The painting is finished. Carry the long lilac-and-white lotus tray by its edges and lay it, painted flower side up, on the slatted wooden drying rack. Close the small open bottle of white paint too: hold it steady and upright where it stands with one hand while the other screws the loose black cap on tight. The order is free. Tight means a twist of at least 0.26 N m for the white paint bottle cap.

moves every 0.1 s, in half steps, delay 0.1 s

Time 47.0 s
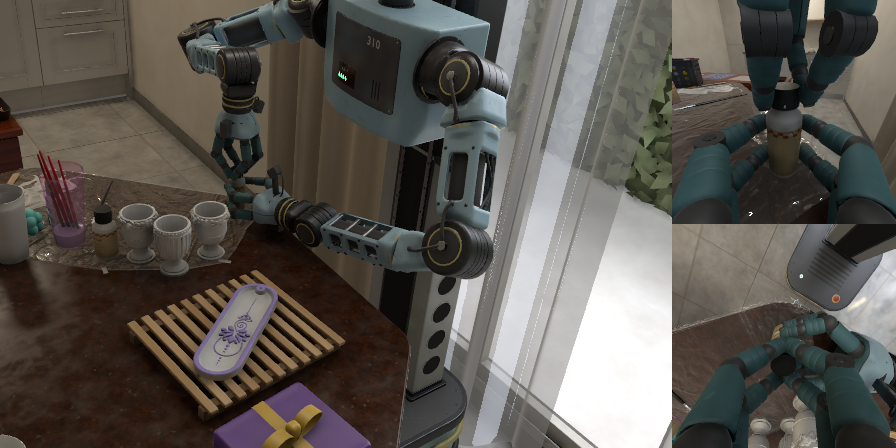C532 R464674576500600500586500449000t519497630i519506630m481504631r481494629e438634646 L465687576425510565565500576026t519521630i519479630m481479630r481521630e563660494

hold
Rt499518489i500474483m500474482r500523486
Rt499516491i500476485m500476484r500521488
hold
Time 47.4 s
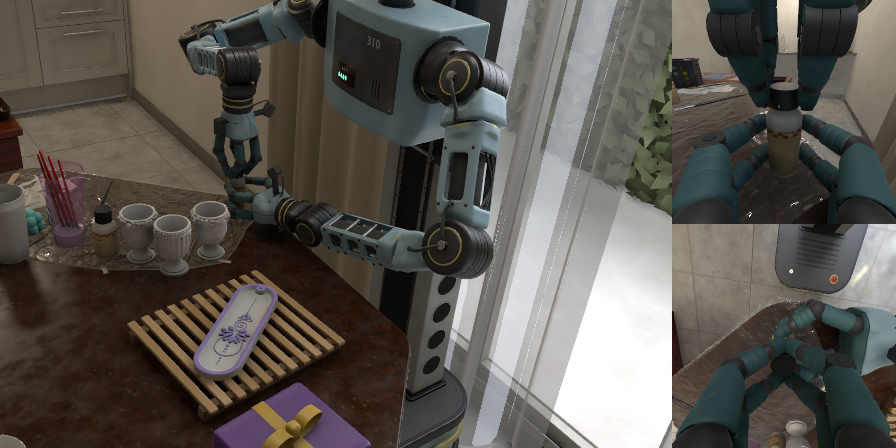C532 R464674576500600500570500429000t519497630i519506630m481504631r481494629e438635646 L465687576425510565565500576026t519521630i519479630m481479630r481521630e563660494

Rr500521488
Rt500510494i500483490m500483490r500515492
R502498502t500499498i500496497m500498497r500502498
Rt500491500i500507500m500509500r500493501
Rt499490501i500508501m500510501r500492502
Rm500508501
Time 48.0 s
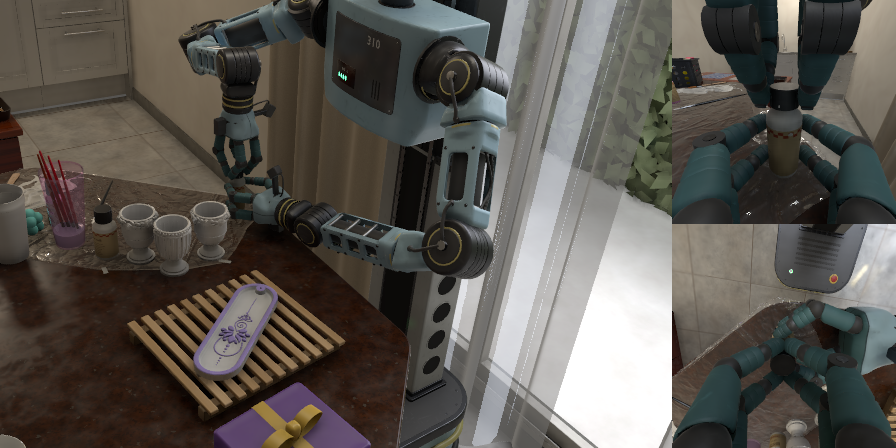C532 R464674576500600500570500429005t519489630i519510630m481509630r481489630e438635646 L465687576425511565565500576026t519521630i519479630m481479630r481521630e563660494

Rm500506501
Rt500499500m500502500
R502498500
R502490500
R502482500
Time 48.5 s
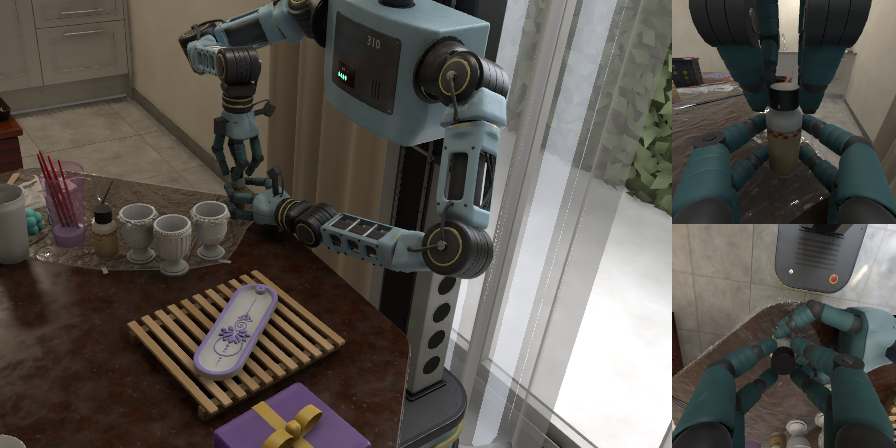C532 R464674576500600500570500429012t518486631i519514631m481514631r481486631e438635646 L465687576425510565565500576026t519521630i519479630m481479630r481521630e563660494

R502472500
R502466500500494500500e487476494
R502472502500456500500e483466496
R502484502500410500500e486466500
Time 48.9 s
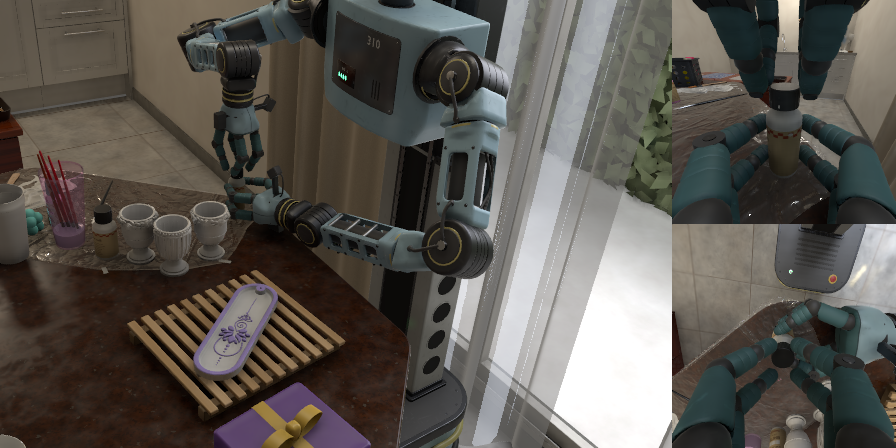C532 R464670576500600500572500430012t518486631i519514631m481514631r481486631e436632645 L465687576425510565565500576026t519521630i519479630m481479630r481521630e563660494

R502492502500376500500e490474501
R502496500500360500500e492480501
R502498500500354500500
R502500500500352500500
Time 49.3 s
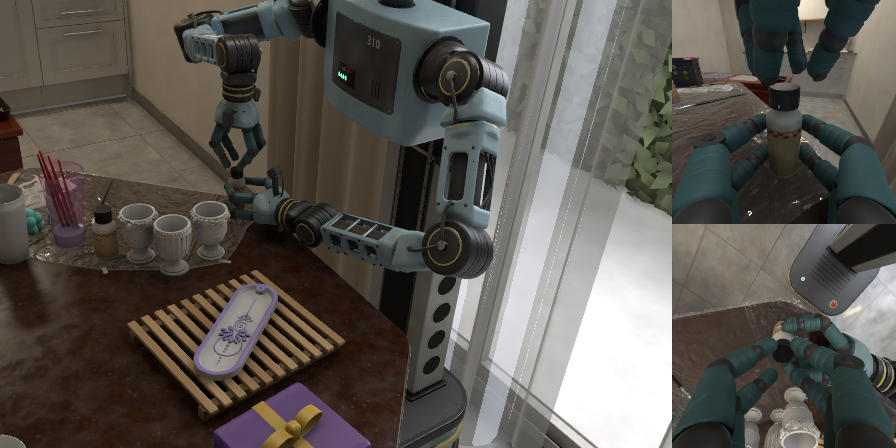C532 R464668576500600500599500487012t518486631i519514631m481514631r481486631e435628645 L465687576425510565565500576026t519521630i519479630m481479630r481521630e563660494

R502500500500350500500
R504500499500358500500
R515500490500396500500
R525502479500440500500
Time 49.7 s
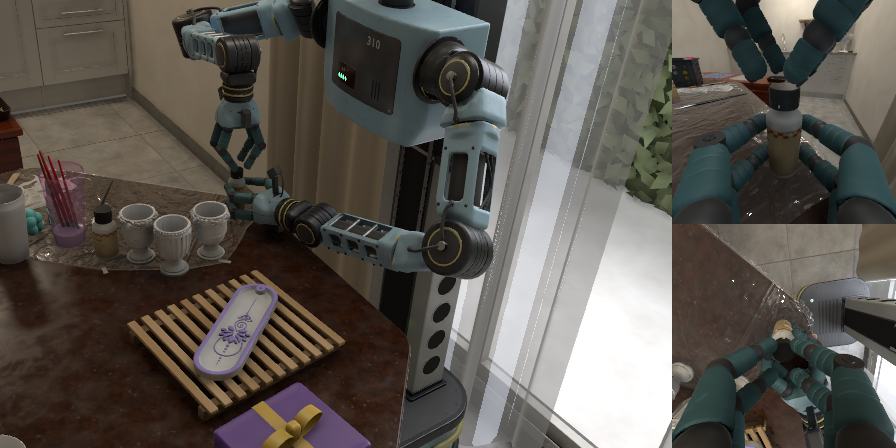C532 R464668576500600500579500562012t518486631i519514631m481514631r481486631e434627644 L465687576425510565565500576026t519521630i519479630m481479630r481521630e563660494

R525508479
R518514486
R509518495
R504518499
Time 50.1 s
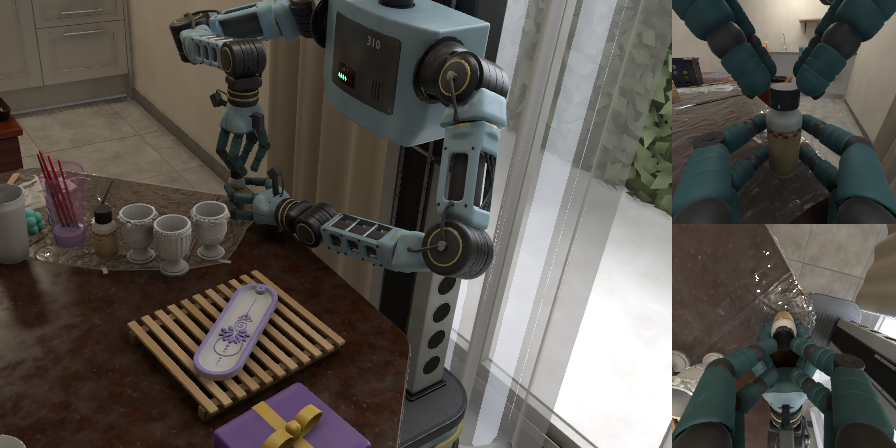C532 R468670573500600500566500575012t518486631i519514631m481514631r481486631e434628640 L465687575425510565565500576026t519521630i519479630m481479630r481521630e563660494

R502518502
R502520502500502500500 Lt500489497i500521491m500522491
R500520500500516500500t500499501
R498520498500532498500
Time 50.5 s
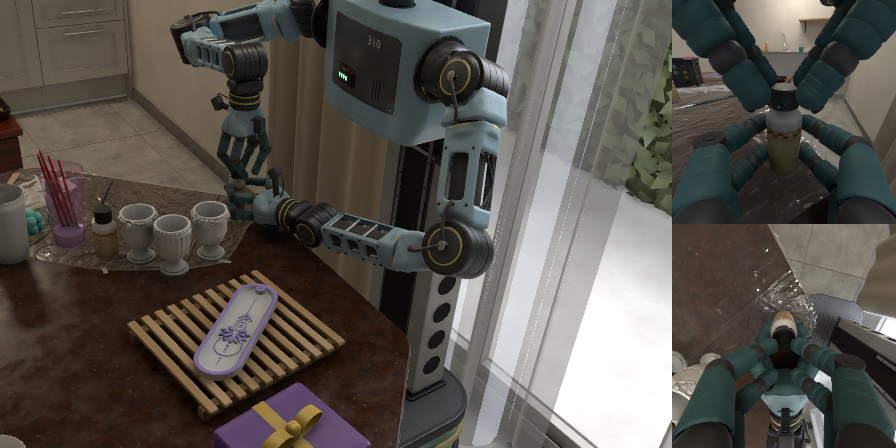C532 R468671573499600500567500574012t518486630i519514631m481514631r481486631e434629640 L465687575425511565565500576026t519521630i519479630m481479630r481521630e563660494

R496520497500544498500t500498501m500499499r500502499
R496520497498552498500t500502500i500495499m500494498r500507498
R496518497498554498500t500503499i500492497m500491496r500509496
R494518497498554496500t500505499i500490497m500490496r500510496
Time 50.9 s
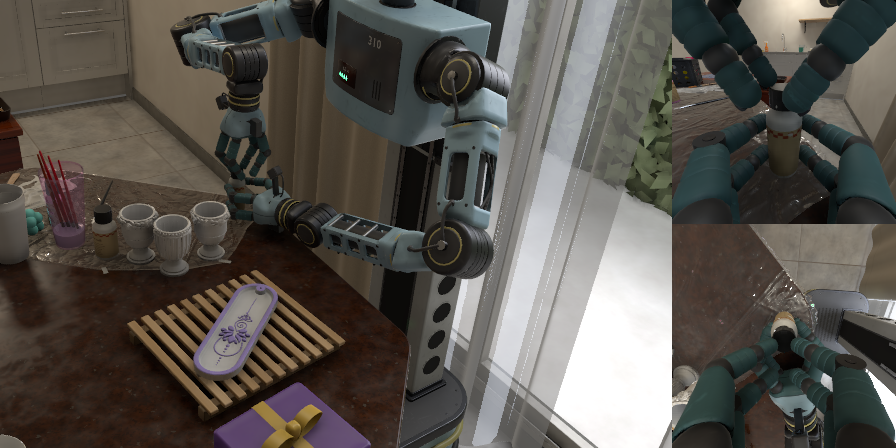C532 R467671572498600501582501558012t518486630i519514630m481512630r481489630e434630639 L465687575425510565565500576026t519521630i519479630m481479630r481521630e563660494

R494518499498554496500i500489497
R494518499498554496500t500506499i500488497m500494498r500506498
R494518499498554496500t500507498i500487496m500494498r500506498
R494518499498554498500i500490497
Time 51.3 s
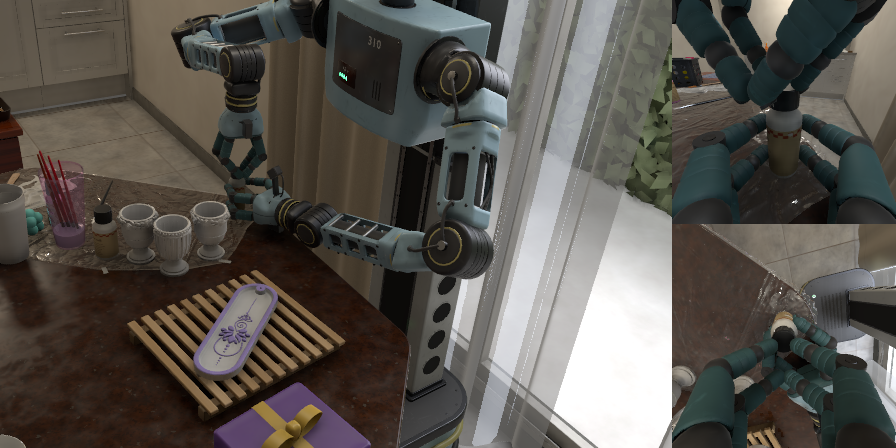C532 R466671571499600501595501532008t518487629i519512629m481506628r481494628e435631639 L465687576425510565565500576026t519521630i519479630m481479630r481521630e563660494

R492518501498554498500t500505499i500491497m500495498r500504498
R492518501498552498500t500504499i500492498m500497498r500503498
R494518501498540498500i500493499m500497499r500503499
Rr500502499
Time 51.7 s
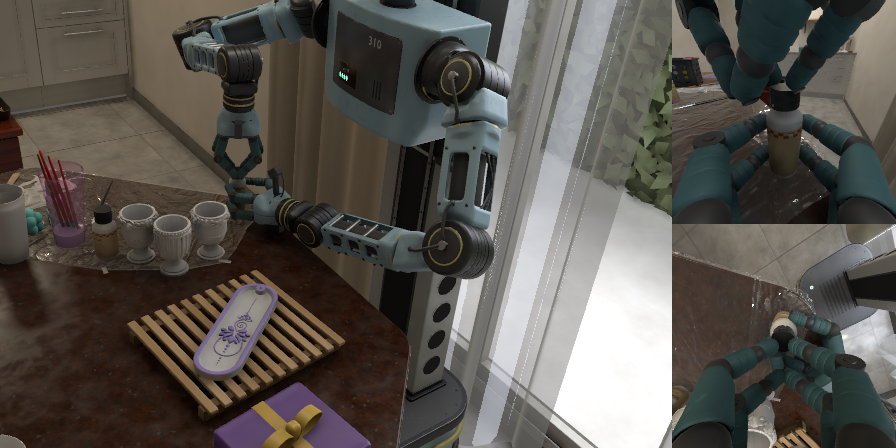C532 R465671571499600501600501504008t518487629i519512629m481506628r481493628e435632639 L465687576425510565565500576026t518522630i519479630m481479630r481521630e563660494

R498518502r500503499
Ri500493498
hold
hold
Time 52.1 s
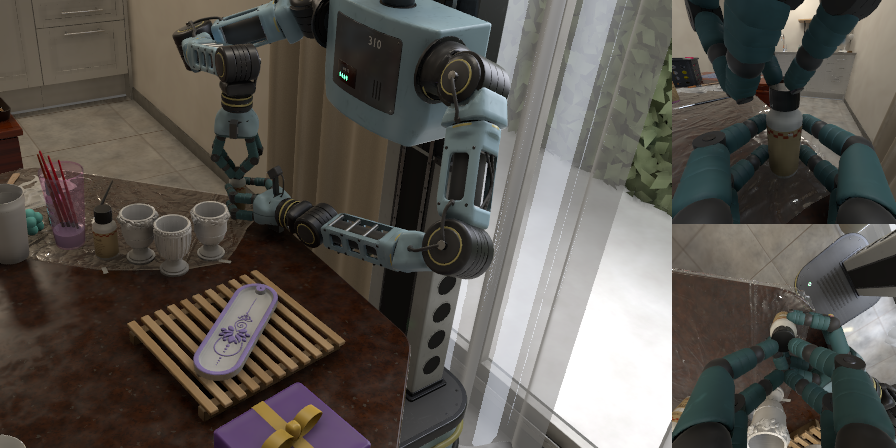C532 R464671571499600501600501498009t517487629i519512629m481506629r481493629e435632639 L465687576425510565566500575026t518522630i519479630m481479630r481521630e563660493

R498520502498518498500
R496520502498534498500
R492520503498548500500i500492498m500496498r500504498
R492522503496550501500i500491498m500495498r500505498e504504518
R494522503496540501500t502505499
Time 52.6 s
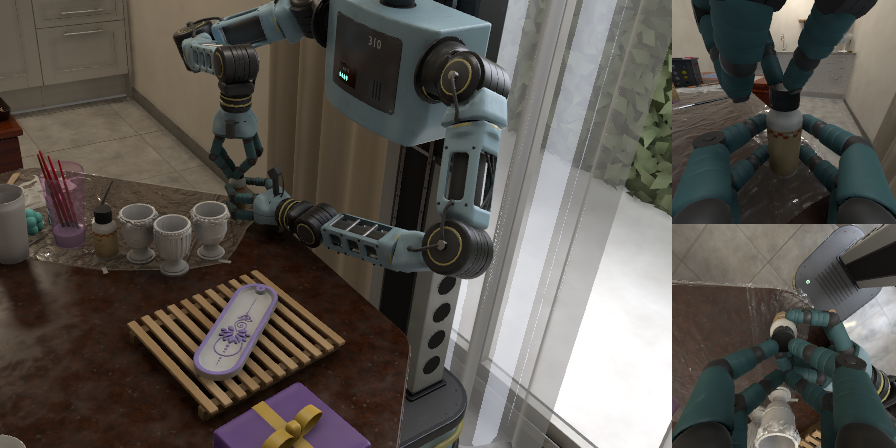C532 R463671571500600501598501482009t517487629i519512629m481506629r481493628e436632640 L465687576425510565566500575026t518522630i519479630m481479630r481521630e563660493

Rt502506499i500490497m500494497r500506497
hold
hold
hold
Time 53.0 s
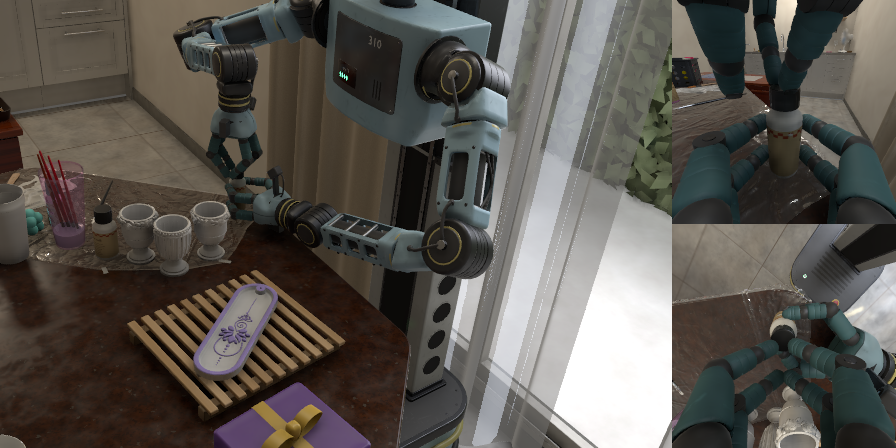C532 R463671571499600501595501470008t517487629i519512628m481506628r481494628e435632640 L465687576425510565566500575026t518522630i519479630m481479630r481521630e563660493

hold
R501502504t501503500i500494499m500498499r500502499e497490508 Lt500494499i500511497m500511497r500489497
R501480504t501492502i500506502m500511502r500489502e489470506 Lt500499500i500499500m500499500r500499500
R499448504t501479502i500521502m500527503r500474503e480444503 Lt500502500i500498500m500498500r500502500
R495416507t501476502i500527502m500531503r500470503e476420501 Lt500504500i500496500m500496500r500504500
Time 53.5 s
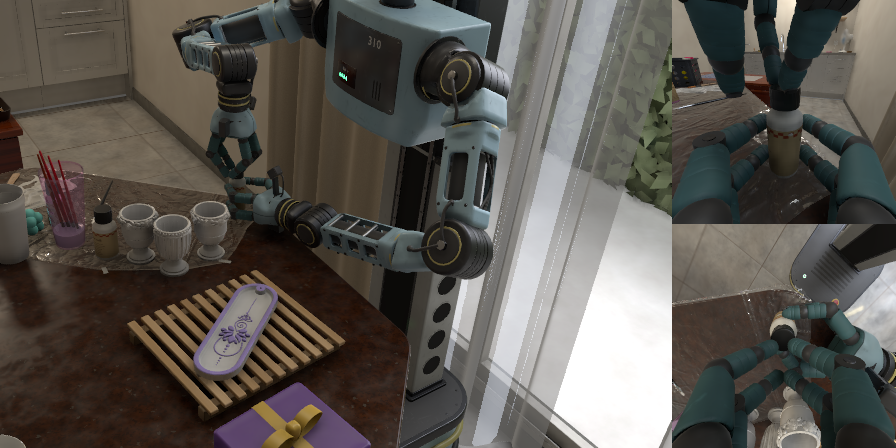C532 R462670571500600501595501469012t518484630i519513629m481510629r481490629e434628640 L464687575425510565566500575029t518522631i519477631m481477631r481522631e563660493

R481398511i500522501m500524501r500476501e479412509 Lt500511500i500490500m500490500r500511500
R466396517t501491500e485410522 L506500499t500522500i500478500m500478500r500523500
R447398523e493418537 L513498492t500518500i500481500m500481500r500519500
R435404527e499434540 L524496481t500511500i500487500m500487500r500512500
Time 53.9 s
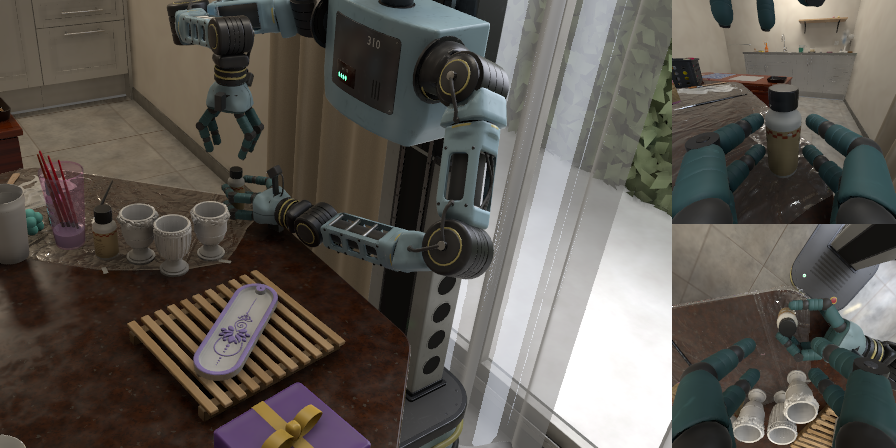C532 R459655573499600500595500469058t518463631i519537631m481537631r481463631e431614643 L465687575425510565565500576057t518537631i519465631m481464631r481536631e564660493

R437418528e504444544 L538490469
R449432523e504452534 L549484459
R468456516e503466522 L554466451r500501500
Re501482510 L553448445
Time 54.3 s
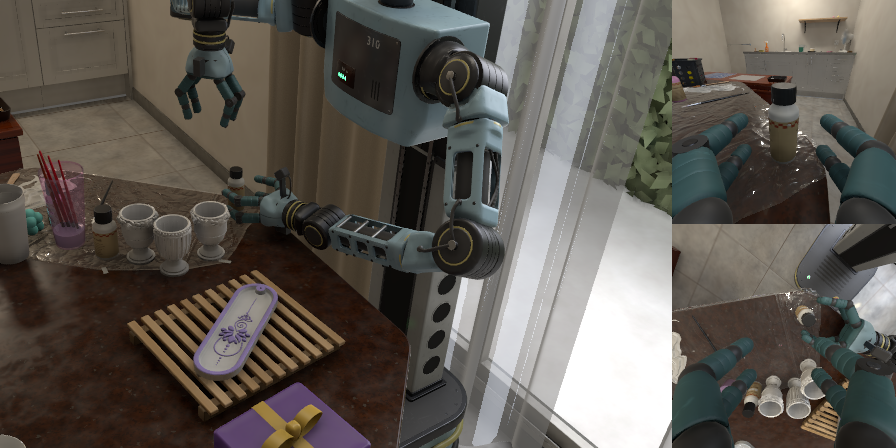C532 R449642577500600499595500469059t519462631i519538631m481538631r481462631e432606649 L470685570425511565565500576071t518544631i519456631m481456631r481543631e570655488

R494492503 L549428443
L545416444
L540414448
L533422457
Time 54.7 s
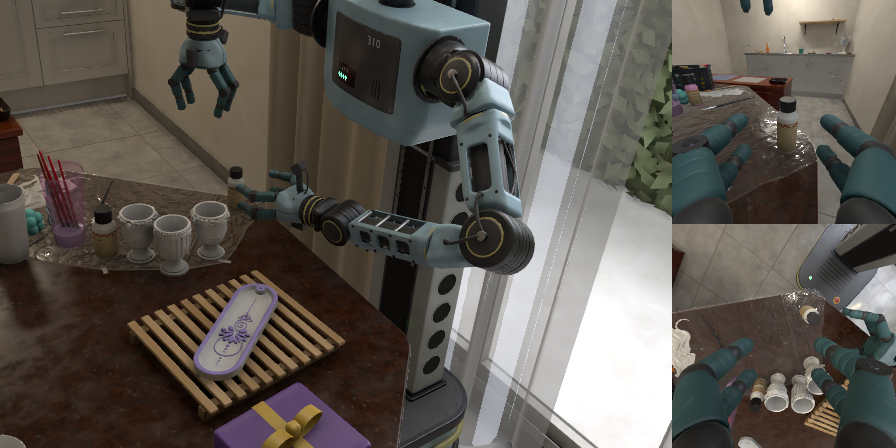C532 R448640578500600500595500469059t519462631i519538631m481538631r481462631e432605650 L478674561425511565565500576071t518544631i519456631m481456631r481544631e578644479

L522446471
hold
L505488495
hold
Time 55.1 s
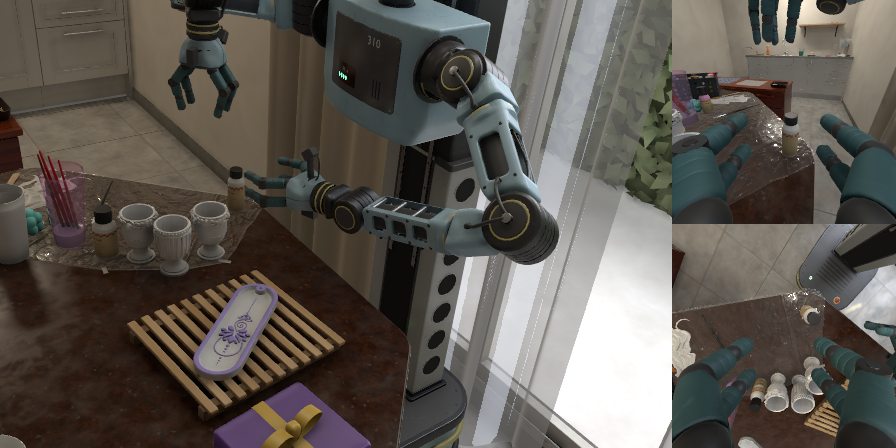C532 R448640578500600500595500469059t519462631i519538631m481538631r481462631e432605650 L481666556425511565565500576071t518544631i519456631m481456631r481544631e581637476

hold
hold
hold
hold
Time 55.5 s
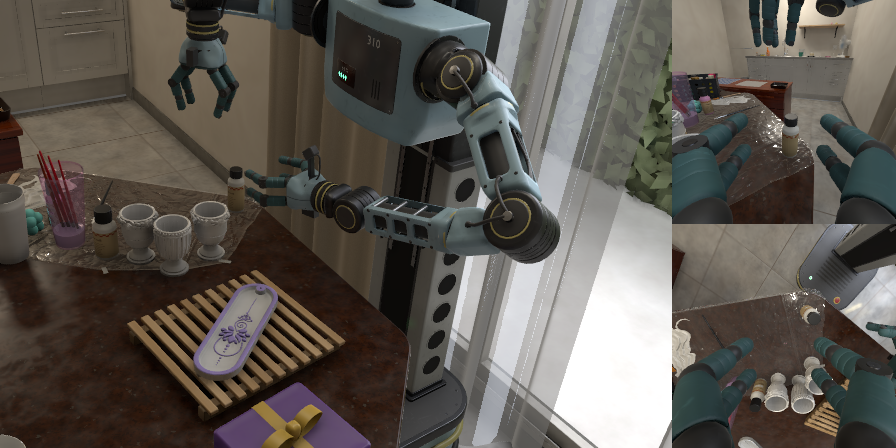C532 R448640578500600500595500469059t519462631i519538631m481538631r481462631e432605650 L481666556425510565565500576071t518544631i519456631m481456631r481544631e581637476

hold
hold
hold
hold
